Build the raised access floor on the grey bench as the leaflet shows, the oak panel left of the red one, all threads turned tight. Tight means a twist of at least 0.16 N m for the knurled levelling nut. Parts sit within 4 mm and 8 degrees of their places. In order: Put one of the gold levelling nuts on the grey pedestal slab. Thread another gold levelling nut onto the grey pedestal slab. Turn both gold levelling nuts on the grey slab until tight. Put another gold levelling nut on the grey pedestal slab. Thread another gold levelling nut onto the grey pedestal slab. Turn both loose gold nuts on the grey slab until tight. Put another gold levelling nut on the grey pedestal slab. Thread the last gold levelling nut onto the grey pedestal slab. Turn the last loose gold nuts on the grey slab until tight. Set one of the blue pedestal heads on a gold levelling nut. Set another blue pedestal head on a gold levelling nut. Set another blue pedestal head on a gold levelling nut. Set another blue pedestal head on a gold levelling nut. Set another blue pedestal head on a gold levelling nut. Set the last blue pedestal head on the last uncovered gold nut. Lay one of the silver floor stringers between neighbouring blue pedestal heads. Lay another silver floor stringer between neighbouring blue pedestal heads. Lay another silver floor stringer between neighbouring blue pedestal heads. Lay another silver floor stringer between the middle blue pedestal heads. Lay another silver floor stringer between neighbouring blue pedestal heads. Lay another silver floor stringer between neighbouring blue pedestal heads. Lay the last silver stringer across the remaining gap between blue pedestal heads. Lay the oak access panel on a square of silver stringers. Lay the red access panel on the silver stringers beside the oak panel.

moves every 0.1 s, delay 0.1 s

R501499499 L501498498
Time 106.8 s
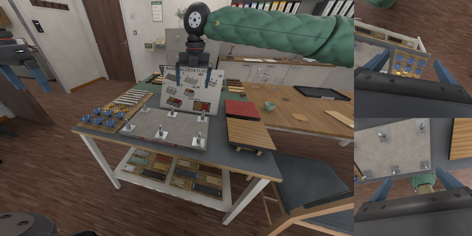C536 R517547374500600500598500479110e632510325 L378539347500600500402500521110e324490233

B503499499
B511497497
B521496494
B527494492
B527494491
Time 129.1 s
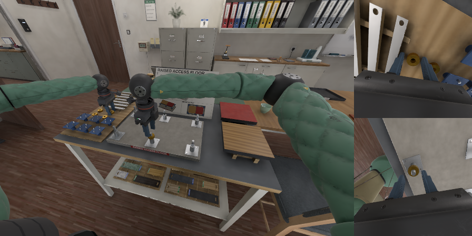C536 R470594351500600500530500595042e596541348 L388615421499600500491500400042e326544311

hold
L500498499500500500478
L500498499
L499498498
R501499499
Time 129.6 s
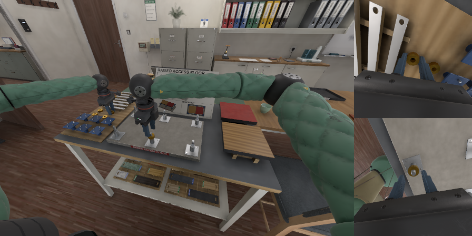C536 R470594351500600500530500595042e596541348 L388615421500600500491500400030e326544311

R500500500
R500502500 L501498499
R501503500 L501494499
R501503499 L501481499
R501503499 L504466499500499500500
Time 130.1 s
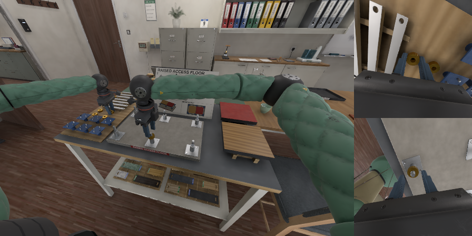C536 R470595351500600500530500595042e596541348 L387614421500600500491500400030e326544311

R501503499 L510454497500495500500e506488508
R501504499 L519449495500491500500e507485509
R501504499 L532457493500490500500e510486514
R500503499 L544469491500490500500e513488519
R500504499 L552482489500490500500e516488523
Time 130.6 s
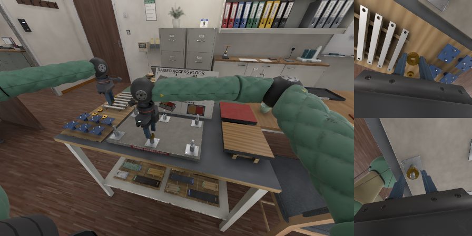C536 R470598351500600500530500595042e596543349 L400591418500600500505501400030e328537314

R500504499 L555491488500490500500e518489525
R501504499 L556497488500490499500e519489525
R501504499 L553501488500490499500
R501503499 L545505490500490499500
R500502498501499501500 L535508491499491500500
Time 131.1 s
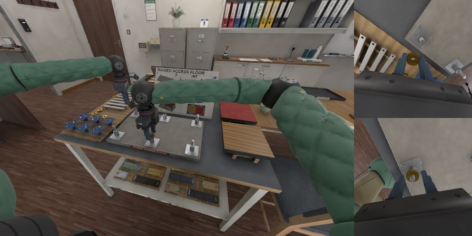C536 R470600351500600500530500595042e596544349 L425590413500600500521500402030e335532323

R500501498 L520507495
R501500499500500500500 L508505497500498499500
L502502498
hold
hold
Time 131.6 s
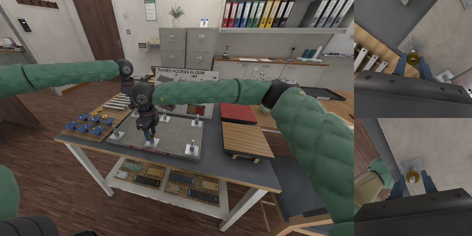C536 R470601351500600500530500595042e596545349 L433594411501600500528499404030e338532327

hold
hold
hold
L501498499
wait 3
L502498498501500501500
L502499498
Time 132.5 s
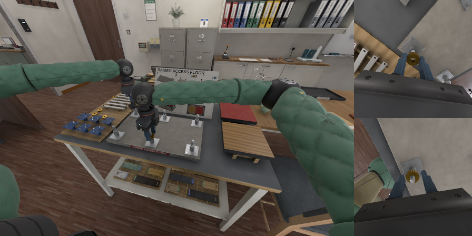C536 R470601351500600500530500595042e596545349 L433593412501600500528500404030e339532327

L501500498
L501502499
L501504499
L501504499
L501505499
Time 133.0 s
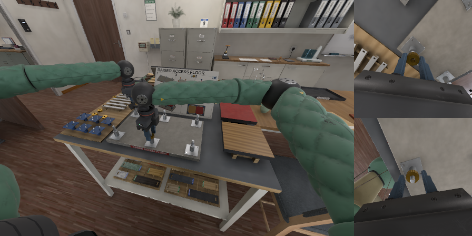C536 R470601351500600500530500595042e596545349 L433595412500600501528501404030e339532328

L501505498
L501504498
L501504498
L501504498e504500505
L501504498
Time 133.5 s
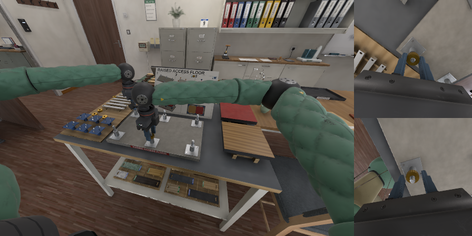C536 R470601351500600500530500595042e596545348 L433598411500600501528501404030e339533328

L501504499
L501504499
L501502498
L501501498
hold
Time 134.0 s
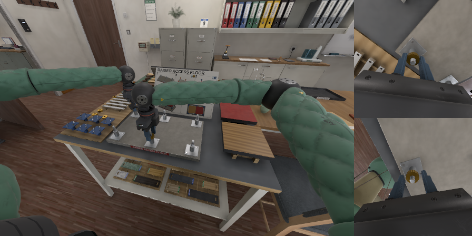C536 R470601351500600500530500595042e596545348 L433601411500600501528501404030e339534328

hold
R500498498500506500478 L502498498500506500500
R500498498500514500500 L502498498500515500500
R501499499500531500500 L502498498500532500500e504501505
R502499499501548500500 L502498498500548500500
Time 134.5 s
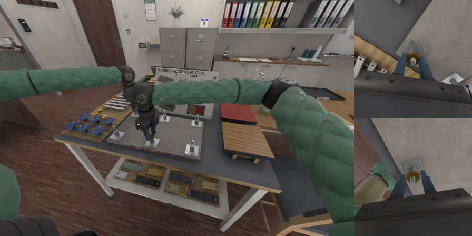C536 R470601351500600500544500590031e596545348 L433602411500600501513501401030e339534328

R502499499501555500500 L502498498500555500500
R502499498500557500500 L501498498500557500500e503503504
R502499498500557500500e499495500 L502498498500557500500
R502499498500557500500 L502498498500557500500
R502499498500557500500 L502498498500558500500e503503504
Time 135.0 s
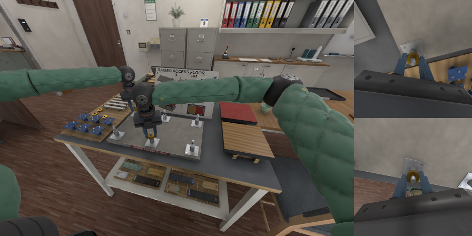C536 R470601351500600501599500511030e596542348 L433601411500600501423500436030e339534328

R502499497500557500500 L502498498500558500500
R502499497500556500500 L502498498500556500500
R502499497500558500500 L502498498500558500500e503505505
R501499497500556500500 L502498498500557500500
R501499497500557500500 L502498498500558500500e504501505
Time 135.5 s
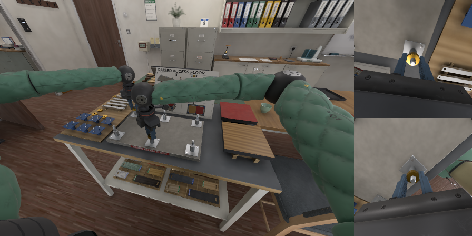C536 R470601351501600500559500419030e596539348 L433602411501600500406500535030e339536328

R501499497500557500500 L502498498500557500500
R501499497500557500500e496494500 L502498498500557500500
R500499497500557500500 L502498498500557500500
R500499497500557500500 L503498498500557500500e505501506
R500499497500556500500 L503498498500556500500
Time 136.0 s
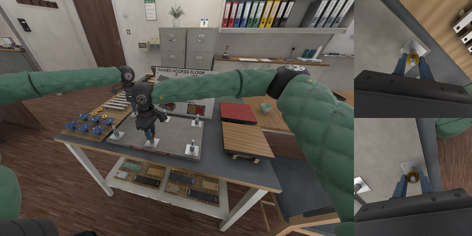C536 R470601351501600500459500409030e595534347 L433601411500600500484500599030e338537328

R500499497500556500500 L503498498500557500500
R500499498500557500500e496491500 L502498498499558500500e503504505
R500499498500558500500 L502498498499558500500
R500499498500557500500 L502498498500557500500e504501505
R500499498500557500500 L502498498500557500500
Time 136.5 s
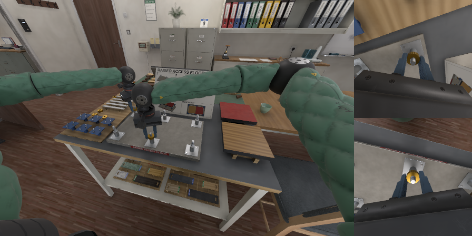C536 R470602351500600499401500490030e595528347 L433602411499600500577501564030e338538328

R500499499500557500500 L502498499499558500500
R500499499500557500500 L502498499499557500500e503504505
R500499499500556500500 L502498499500557500500
R500499499500553500500 L502498499500553500500e503502504
R500499499500533500500 L502498499500533500500
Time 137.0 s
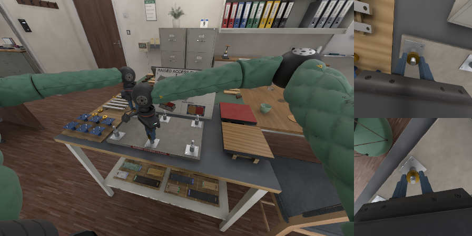C536 R470602351499600500441500581030e594522346 L433602411499600500594501466029e338540329

R501499499500513500500 L502498499500513500500
hold
hold
L501498499
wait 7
R501499499500499500510 L501498499500499500511
R501499499500494500500 L502498499500494500500
